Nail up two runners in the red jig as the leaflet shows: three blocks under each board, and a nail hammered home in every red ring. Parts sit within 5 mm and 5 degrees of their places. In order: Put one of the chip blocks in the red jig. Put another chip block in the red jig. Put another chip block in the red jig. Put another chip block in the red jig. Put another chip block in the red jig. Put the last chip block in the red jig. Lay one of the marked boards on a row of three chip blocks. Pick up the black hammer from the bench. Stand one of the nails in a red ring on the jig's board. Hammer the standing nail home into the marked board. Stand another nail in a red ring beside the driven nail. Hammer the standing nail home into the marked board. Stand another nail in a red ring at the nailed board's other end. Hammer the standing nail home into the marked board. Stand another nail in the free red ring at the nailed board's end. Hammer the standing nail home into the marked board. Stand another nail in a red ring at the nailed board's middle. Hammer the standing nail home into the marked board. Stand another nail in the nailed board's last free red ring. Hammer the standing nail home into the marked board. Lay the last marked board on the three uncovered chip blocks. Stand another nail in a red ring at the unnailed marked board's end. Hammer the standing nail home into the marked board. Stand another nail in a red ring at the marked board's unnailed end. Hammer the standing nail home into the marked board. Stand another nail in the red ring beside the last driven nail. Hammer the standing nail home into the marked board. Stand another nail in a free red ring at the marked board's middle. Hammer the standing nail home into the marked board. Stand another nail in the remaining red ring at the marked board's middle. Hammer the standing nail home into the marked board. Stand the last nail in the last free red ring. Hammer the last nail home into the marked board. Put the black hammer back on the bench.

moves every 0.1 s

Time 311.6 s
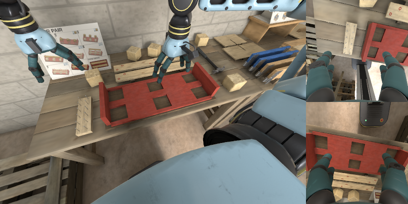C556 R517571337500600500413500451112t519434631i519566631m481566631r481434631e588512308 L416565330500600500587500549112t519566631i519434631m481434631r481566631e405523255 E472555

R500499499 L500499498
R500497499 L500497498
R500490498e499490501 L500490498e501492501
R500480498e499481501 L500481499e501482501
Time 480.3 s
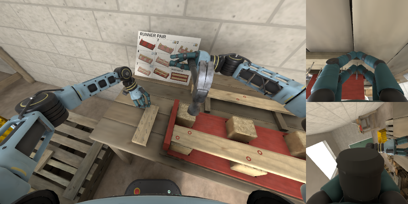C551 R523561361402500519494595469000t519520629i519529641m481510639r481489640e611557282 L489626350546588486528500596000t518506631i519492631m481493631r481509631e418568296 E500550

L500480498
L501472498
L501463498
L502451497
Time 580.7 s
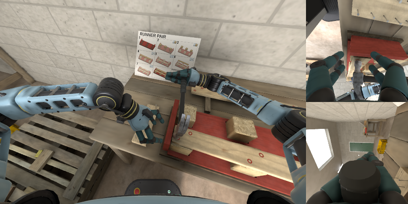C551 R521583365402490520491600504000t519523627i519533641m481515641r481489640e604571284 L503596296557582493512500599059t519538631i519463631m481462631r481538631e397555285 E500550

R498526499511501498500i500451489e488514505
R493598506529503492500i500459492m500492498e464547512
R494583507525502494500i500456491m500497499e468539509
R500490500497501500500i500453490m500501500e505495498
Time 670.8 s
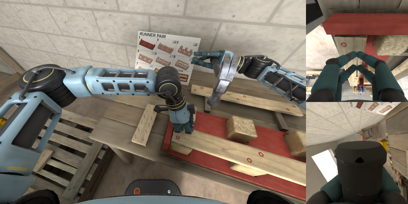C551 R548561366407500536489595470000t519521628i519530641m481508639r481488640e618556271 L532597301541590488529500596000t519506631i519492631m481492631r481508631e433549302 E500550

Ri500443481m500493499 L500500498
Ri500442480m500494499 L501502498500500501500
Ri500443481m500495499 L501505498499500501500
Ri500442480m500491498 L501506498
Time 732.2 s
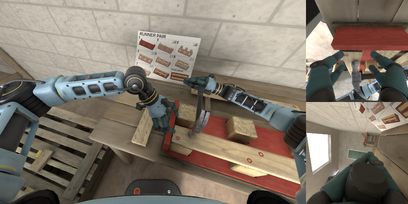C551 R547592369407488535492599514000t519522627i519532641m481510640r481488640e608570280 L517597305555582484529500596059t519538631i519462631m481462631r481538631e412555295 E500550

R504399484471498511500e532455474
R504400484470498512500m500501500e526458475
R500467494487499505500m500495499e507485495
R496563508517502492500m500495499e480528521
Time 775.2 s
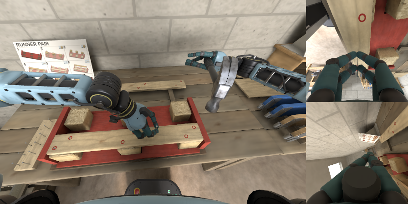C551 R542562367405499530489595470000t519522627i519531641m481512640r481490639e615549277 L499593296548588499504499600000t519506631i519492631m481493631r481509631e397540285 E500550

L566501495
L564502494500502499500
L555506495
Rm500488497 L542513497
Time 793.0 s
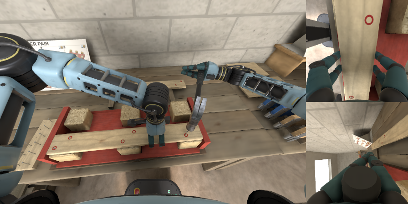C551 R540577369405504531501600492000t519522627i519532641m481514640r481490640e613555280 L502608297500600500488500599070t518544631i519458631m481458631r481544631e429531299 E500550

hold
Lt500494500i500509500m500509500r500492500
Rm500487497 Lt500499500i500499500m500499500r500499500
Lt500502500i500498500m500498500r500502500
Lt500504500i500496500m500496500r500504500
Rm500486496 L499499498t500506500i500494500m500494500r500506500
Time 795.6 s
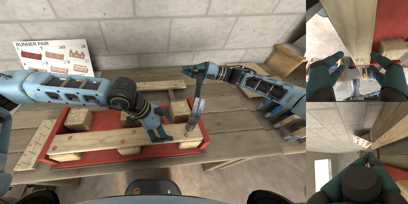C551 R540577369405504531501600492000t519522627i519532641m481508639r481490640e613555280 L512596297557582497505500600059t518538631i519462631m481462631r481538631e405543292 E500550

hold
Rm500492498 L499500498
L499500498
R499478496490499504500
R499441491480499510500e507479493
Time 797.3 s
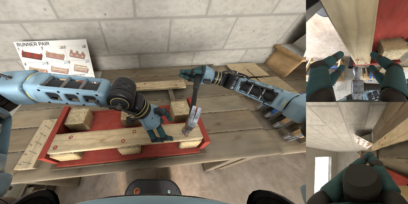C551 R538587370405499531500600505000t519522627i519531641m481512640r481490640e611559281 L512596298557582497505500600059t518538631i519462631m481462631r481538631e405543292 E500550

R497532502509502496500m500497500e492517506
R502453492485500504500e512477493
R505407486471498509500m500501500e521455485
R506398485467497511500m500497499e518453485
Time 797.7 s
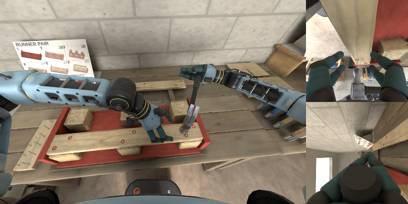C551 R539574368405499531496600492000t519522628i519531641m481520641r481490640e612558280 L512596297557582497505500600059t518538631i519462631m481462631r481538631e404543292 E500550

R503442491478498507500m500489498e508474493
R497539504509500496500m500490498e490517510
R492609513532503488500e474552524
R492603511530503489500m500495499e475550520
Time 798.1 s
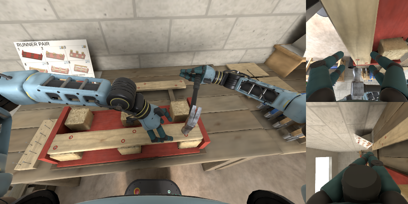C551 R538587370405499531500600504000t519522628i519531641m481511639r481490640e611559281 L512596298557582497505500600059t518538631i519462631m481462631r481538631e405543292 E500550

R496542503512502496500m500494499e489521508
R502460492487500504500m500498500e511480493
R505411487474498508500m500501500e521457484
R506398486470498510500e520453484
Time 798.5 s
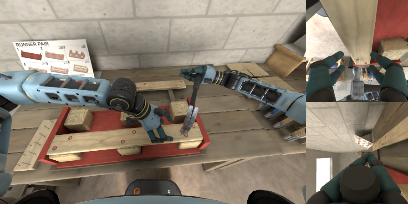C551 R539576367405499531497600493000t519522628i519531641m481517640r481490640e612558280 L512596297557582497505500600059t518538631i519462631m481462631r481538631e404543292 E500550

R503435491480498507500m500498500e509472491
R497529503507501497500e492513509
R491606512531503488500e474551525
R492608511531503488500m500493499e474552521
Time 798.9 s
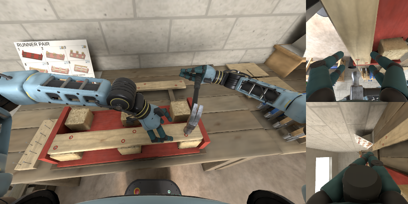C551 R538587369405499531500600505000t519522628i519531641m481515641r481490640e612558281 L512596298557582497505500600059t518538631i519462631m481462631r481538631e405543292 E500550

R496550504514502495500m500494499e487525509
R501467493490500503500m500495499e510483493
R505413487474498509500m500499500e520458487
R505398485470497510500e520454483
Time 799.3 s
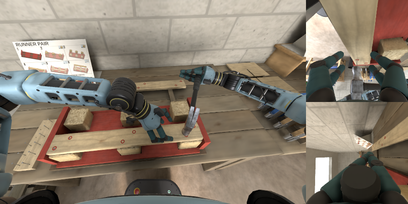C551 R539577367405499531497600495000t519522628i519531641m481518641r481489640e612558280 L512596297557582497505500600059t518538631i519462631m481462631r481538631e404543292 E500550

R504427490477498508500m500498500e511469490
R498519502504500498500m500491498e494508506
R492603512530503489500m500491498e475548523
R491611512532503488500m500492498e472553524
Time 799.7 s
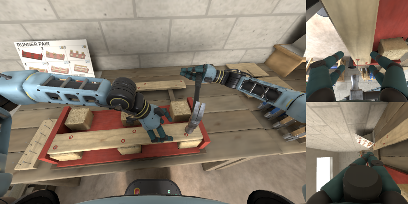C551 R538586369405498531500600504000t519522628i519531641m481512640r481490640e612558281 L512596298557582497505500600059t518538631i519462631m481462631r481538631e405543292 E500550

R495561506517503493500e484529512
R502488499493501499500m500498500
R507448496478499502500m500501501
R506447496479499503500
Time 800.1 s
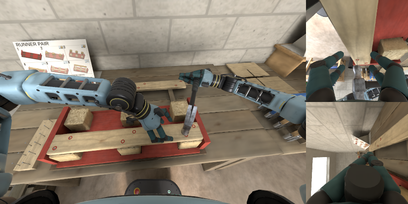C551 R539584369405502532501600496000t519522628i519531641m481513640r481489640e610560282 L512596297557582497505500600059t518538631i519462631m481462631r481538631e405543292 E500550

R503470499487499502500m500501500
hold
R499497500m500492498
Rm500490498
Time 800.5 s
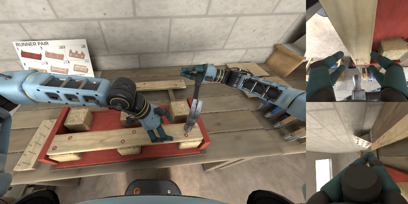C551 R540580369405502531500600492000t519522628i519531641m481517641r481490640e611557281 L512596297557582497505500600059t518538631i519462631m481462631r481538631e404543291 E500550

R499490496495500501500m500489498
R499457490487499506500m500490498
R499436485483499510500m500489498e512476488
R495498493502500503500m500488498e500503500
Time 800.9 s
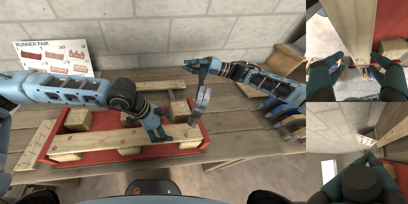C551 R540567367405498531493599485000t519522628i519531641m481513640r481490640e614553278 L512596297557582497505500600059t518538631i519462631m481462631r481538631e404543291 E500550

R491586504527502491500m500488498e479542519
R491610509532503488500e473553523
R495567506518503493500m500497499e483534512
R500483497493501502500m500500499e506491495
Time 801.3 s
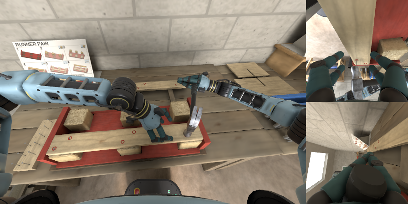C551 R537594369405498532501599511000t519522628i519531641m481504638r481487640e608565282 L512596297557582497505500600059t518538631i519462631m481462631r481538631e404543291 E500550

R504423488476499507500m500505501e520461487
R506397485471498510500m500506502e522453483
R505414487474498509500m500504501e515462486
R499497499498500500500e498499504
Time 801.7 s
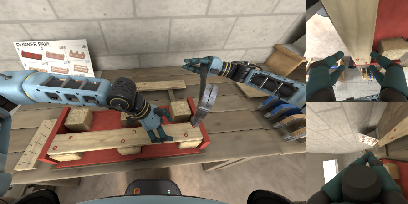C551 R540565366405497531492598484000t519522628i519531641m481517641r481490640e615553278 L512596297557582497505500600059t518538631i519462631m481462631r481538631e405543292 E500550

R493591510527502489500m500493499e477543523
R491615512534503487500m500493499e472556524
Rm500495499e481536514
R499490497497501500500
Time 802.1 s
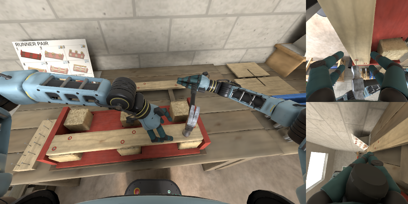C551 R537594369405497532501599512000t519522628i519531641m481509640r481487640e608565282 L512596297557582497505500600059t518538631i519462631m481462631r481538631e404543291 E500550

R504426488478499507500m500501500
R506398486471498510500m500501500e522453483
R505408487472498510500m500501500e516460486
R499488498494499501500m500492499e499494503
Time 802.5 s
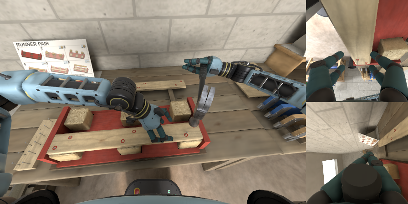C551 R539565366405497531492598484000t519522628i519531641m481516641r481490640e615553278 L512596297557582497505500600059t518538631i519462631m481462631r481538631e404543292 E500550

R493585510525502490500m500492499e478541522
R491617512534503487500e471556526
R494580507524503491500e479541516
R499497497499501500500m500496499e502498498
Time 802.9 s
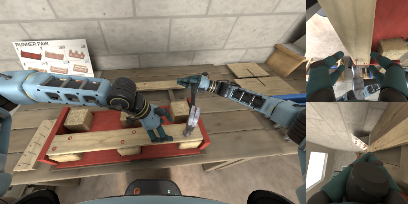C551 R537594369405497532502599513000t519522628i519531641m481510640r481488640e608565282 L512596297557582497505500600059t518538631i519462631m481462631r481538631e404543291 E500550

R504430489479499506500m500501500e519465487
R506399486471498510500m500501500e522453484
R505404487471498510500e517458485
R500478497492499503500m500495499e501490500
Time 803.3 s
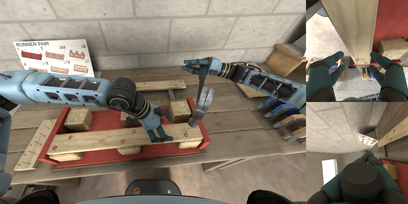C551 R539566366405497531492599485000t519522628i519531641m481517641r481490640e615553278 L512596297557582497505500600059t518538631i519462631m481462631r481538631e404543292 E500550

R493577508522502491500m500494499e481537519
R491618512534503487500m500495499e471556526
R493586508525503491500m500496499
R499505499502502499500m500495499
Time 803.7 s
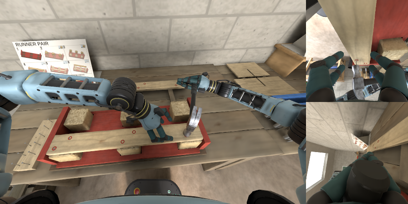C551 R537595368405497532501599513000t519522628i519531641m481511639r481487640e608565282 L512596297557582497505500600059t518538631i519462631m481462631r481538631e404543291 E500550

R503434490481500506500m500498500
R506400486472498509500e523453482
R506401487470497510500e517455485
R501469496489499504500i500451487m500496500e503485498
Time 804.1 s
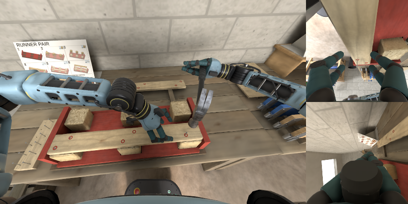C551 R539567366405497531493599485000t519522628i519531641m481516641r481490640e615554278 L512596297557582497505500600059t518538631i519462631m481462631r481538631e404543292 E500550

R494568508520502492500i500448485m500494499e483531518
R491616512535503487500i500446484m500493499e472556524
R493591508527503490500i500443482m500493499e477546517
R497515499504502498500i500442482e497508502
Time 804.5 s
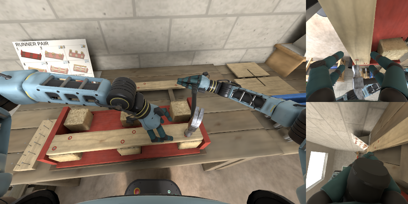C551 R537595368405497532502599513000t519522627i519532641m481509640r481487640e608565282 L512596297557582497505500600059t518538631i519462631m481462631r481538631e404543291 E500550

R502441491482500505500i500441481m500499500e516470490
R505402487472498509500m500503500e522454484
R506398487470498510500m500502500e519455483
R501459494486499505500i500461493m500496499e506482494
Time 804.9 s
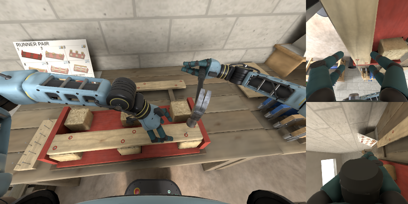C551 R539567365405497531493599486000t519522628i519531641m481516641r481489640e615554278 L512596297557582497505500600059t518538631i519462631m481462631r481538631e405543292 E500550

R495559506517501493500i500462493m500495499e485527515
R492615512534503487500i500459492m500494499e472555525
R493596509528503489500i500455491e476546519
R498531503506502496500i500452490m500495499
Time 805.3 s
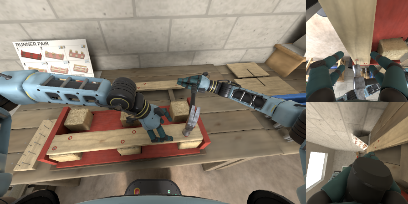C551 R537596368405498532502599513000t519524626i519534641m481511640r481487640e608565282 L512596297557582497505500600059t518538631i519462631m481462631r481538631e404543291 E500550

R504470499483500502500i500450489m500498500
R507448498476499504500i500447487
R506458499481500503500i500444485m500501500
Ri500443484m500501500
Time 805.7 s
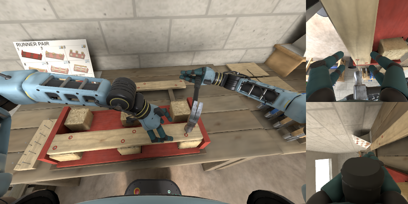C551 R540583369405502532499600492000t519523627i519533641m481515641r481489640e611558281 L512596297557582497505500600059t518538631i519462631m481462631r481538631e405543292 E500550

Ri500441482m500496499
Rm500494499
Ri500440481m500489498
R498477494492499503500i500441481m500489498
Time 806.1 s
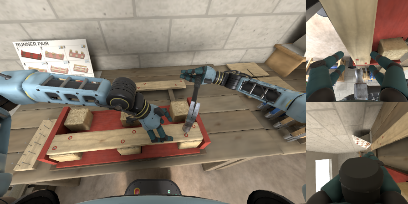C551 R540582369405502532499600493000t519523627i519532641m481516640r481490640e612558281 L512596297557582497505500600059t518538631i519462631m481462631r481538631e405543292 E500550

R497435485483498509500i500440481m500489498e512473489
R495446483489498508500i500441481m500488498e511479487
R491528493513501498500m500487498e495516504
R489601504532503489500e477550520
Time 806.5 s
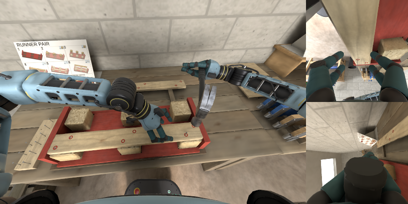C551 R538577366405497531496600496000t519523627i519532641m481507639r481490640e615554279 L512596298557582497505500600059t518538631i519462631m481462631r481538631e405543293 E500550

R492598508528503490500m500495499e476547520
R497534503508502497500m500496499
R502454494485499504500m500501500
R505407487472498509500m500504501
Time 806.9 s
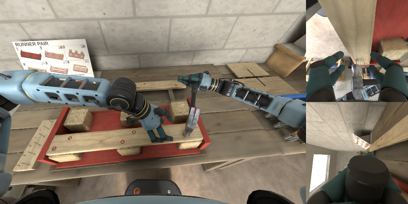C551 R537585366405497531498600503000t519523627i519532641m481508639r481489640e611562280 L512596297557582497505500600059t518538631i519462631m481462631r481538631e405543291 E500550

R506397486469497510500e519454483
R503442492480498506500i500446484m500499500e508474493
R496539504510501495500i500443482e490515512
R491610511532503488500i500442481e474552525
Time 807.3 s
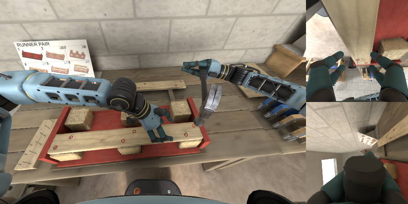C551 R538576366405497530496600495000t519522627i519532641m481515641r481490640e615553278 L512596298557582497505500600059t518538631i519462631m481462631r481538631e405543293 E500550

R491603510530503489500e474549523
R496541502511502496500i500441480m500496499
R501460493487500503500i500441481
R505410488473499508500m500497499
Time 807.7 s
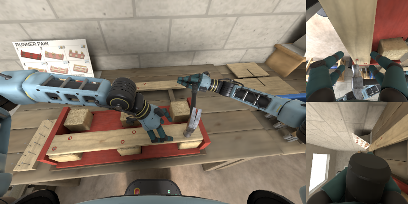C551 R537586366405497531498600503000t519522627i519531641m481512640r481489640e610563281 L512596297557582497505500600059t518538631i519462631m481462631r481538631e404543291 E500550

R506397487469498510500e520454482 Le499501500
R503434491m500498500e510471490
R496528502507500497500i500457490m500491499e492511509
R491606510532503488500i500454489e475548525
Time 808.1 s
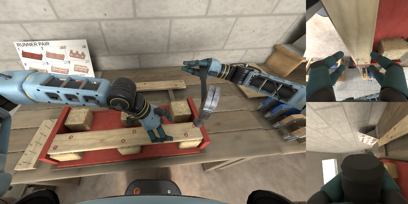C551 R538574365405497530495600493000t519523627i519532641m481513640r481490640e616553278 L512596298557582497505500600059t518538631i519462631m481462631r481538631e405543293 E500550

R492608510532503488500i500452488
R496551503514503495500i500448486
R501467494489500503500i500445485
R504414488474499508500i500443483m500501500
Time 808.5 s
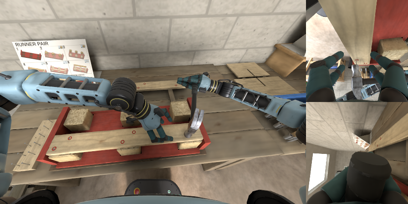C551 R537587365405497531498600505000t519523627i519532641m481509640r481489640e610563280 L512596297557582497505500600059t518538631i519462631m481462631r481538631e404543291 E500550

R506396487469498510500i500442482e520453482 Le499501500
R504426491476498508500i500442482m500499500e512467487
R497518501503500498500i500463494e494506508
R492602510531502488500i500460493m500493499e476548523
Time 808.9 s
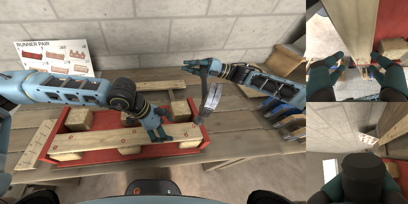C551 R539568364405497530493599487000t519523627i519533641m481516641r481490640e616552277 L512596298557582497505500600059t518538631i519462631m481462631r481538631e405543292 E500550

R491611511533503488500i500457492m500492498e473554523
R495558504517503494500i500453490e486529510
R500474495491501502500i500450489m500497499e508486494
R504417488475499507500i500447488m500501500e521459484
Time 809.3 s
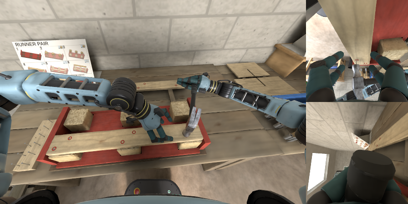C551 R537588365405497531499600505000t519524626i519534641m481508639r481489640e610564280 L512596297557582497505500600059t518538631i519462631m481462631r481538631e404543291 E500550

R506396487470498510500i500445486e521452482
R505419490475498509500i500444485m500498500
R498508500501500499500i500457492m500497500
R492598509529502489500i500456491m500497500e477545523
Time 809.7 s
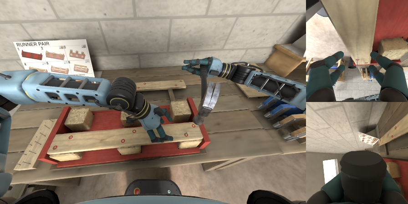C551 R538572364405497530494599491000t519524627i519534641m481514640r481490640e616552277 L512596298557582497505500600059t518538631i519462631m481462631r481538631e405543292 E500550

R491613510533503487500i500452490m500495499
R494566505519503493500i500450489m500494499
R500481496494501501500i500447487m500495499
R504421489476499507500i500444485m500499500
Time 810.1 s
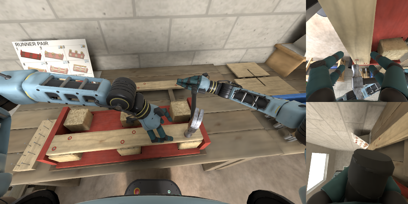C551 R537589365405497531499600506000t519524627i519534641m481509639r481489640e610564280 L512596297557582497505500600059t518538631i519462631m481462631r481538631e404543291 E500550

R506397487470498510500i500443484e521454482
R504413489473498509500i500441483e514462486
R498498499498500500500i500463494m500494499e498498503
R493591509528502490500i500460493m500494499e478542522
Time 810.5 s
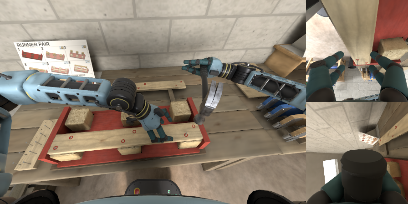C551 R538572364405497530494599490000t519524627i519534641m481514640r481490640e616553277 L512596298557582497505500600059t518538631i519462631m481462631r481538631e405543293 E500550

R491616511534503487500i500458492m500494499e473553525
R494575506i500453491m500494499
R501502502496502499500i500451490
R507454499477500503500i500448488m500499500
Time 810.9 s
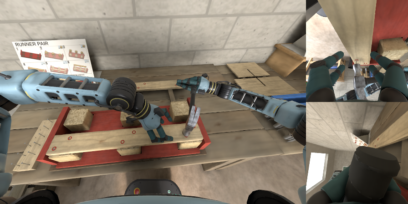C551 R537593366405498531501600507000t519524626i519535641m481508639r481488640e610564281 L512596297557582497505500600059t518538631i519462631m481462631r481538631e405543291 E500550

R508448500476500504500i500446487m500502500
R505467501i500443485
Ri500442484m500497499
R500497500496500500500i500441483m500496499
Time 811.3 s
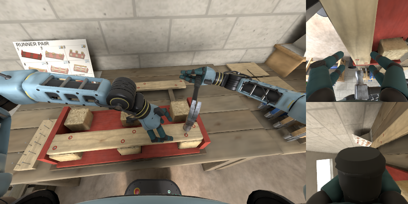C551 R539582367405501531498600492000t519523627i519533641m481516640r481490640e613557280 L512596297557582497505500600059t518538631i519462631m481462631r481538631e405543292 E500550

R499498499m500493499
Ri500440481m500490498
R499494498496499501500i500441482m500489498
R496460492490499506500i500440481m500489498e506484494
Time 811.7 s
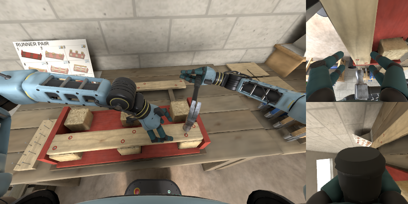C551 R539581367405500531498600492000t519523627i519533641m481514640r481490640e613557280 L512596297557582497505500600059t518538631i519462631m481462631r481538631e404543292 E500550

R492422484485499512500m500489498e513473486
R488470487501500506500m500488498e505493495
R486565498526502494500m500489498e483536517
R488610507534503488500m500494499e472554526
